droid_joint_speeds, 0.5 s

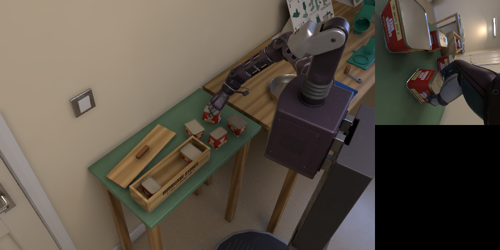R joints 69 57 -121 73 -7 33 20, 468 -277 928, 48 8 -87, -17 99 0, 29, tips 13 10 104, 12 66 105, 5 37 56, -8 34 50, -18 33 45. Torso joints 859. Base. Camera -37 709 2039, 37 -57 -74, -84 -55 0

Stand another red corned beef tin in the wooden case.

[0.53, 0.21, -0.30, 0.58, -0.26, -0.29, 0.44, 0.82, 0.000, 0.000, 0.000, 0.001, -0.002, 0.000, 0.000, 0.002, -0.004, 0.000, 0.002, -0.006, -0.001, 0.004, -0.004, 0.000, 0.000, 0.000, 0.000]
